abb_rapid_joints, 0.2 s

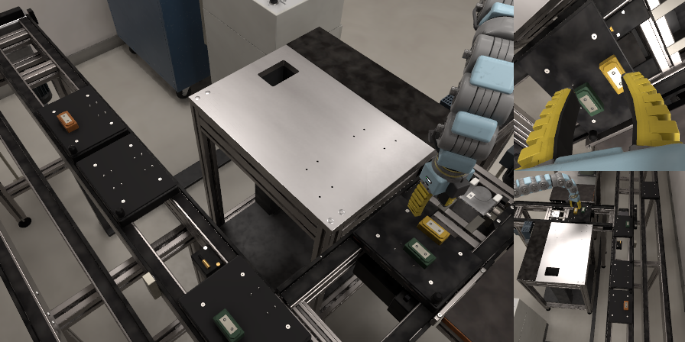R joints 44 31 -35 -2 2 -28 -45, 734 91 992, 0 0 -100, -95 33 0, 53. Torso joints 339. Base. Camera 1352 268 1800, -38 -48 -79, -77 64 -1
MoveAbsJ [43.9,30.8,-35.1,-1.6,2.3,-28.2,-45.0], vmax, fine, tool0;
g_MoveTo 52.6;
Set_torso [338.7];
Set_base [0.0,0.0,0.0];

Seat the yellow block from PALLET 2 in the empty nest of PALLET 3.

MoveAbsJ [43.7,30.7,-36.1,-2.1,2.0,-27.5,-51.3], vmax, fine, tool0;
g_MoveTo 51.9;
